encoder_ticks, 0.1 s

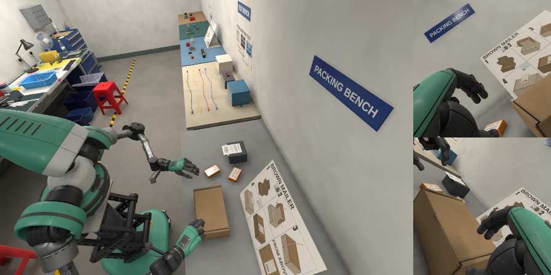R joints 17 39 4 108 84 -61 -40, 536 -226 121, 33 38 -87, 59 64 50, 52, tips 15 14 124, 23 82 125, 6 81 125, -10 40 66, -22 39 60. L joints 50 51 -69 126 -27 -52 83, 543 57 137, 72 -21 -66, -63 20 -75, 48, tips 15 -14 125, 23 -78 126, 7 -78 126, -10 -40 66, -21 -39 60. Torso joints 223. Base. Camera 636 -536 961, 1 72 -69, 99 -12 -11
2244,2490,2089,3276,2999,1358,1592,52,15,14,124,23,82,125,6,81,125,-10,40,66,-22,39,60,2620,2623,1268,3477,1746,1452,2996,48,15,-14,125,23,-78,126,7,-78,126,-10,-40,66,-21,-39,60,223,0,0,2048

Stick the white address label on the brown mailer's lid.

2330,2465,2057,3177,3053,1327,1544,44,15,18,124,23,77,125,6,76,125,-10,40,66,-21,39,60,2635,2671,1292,3428,1773,1519,3026,43,15,-17,124,23,-76,125,7,-76,125,-10,-40,65,-21,-39,59,224,0,0,2048
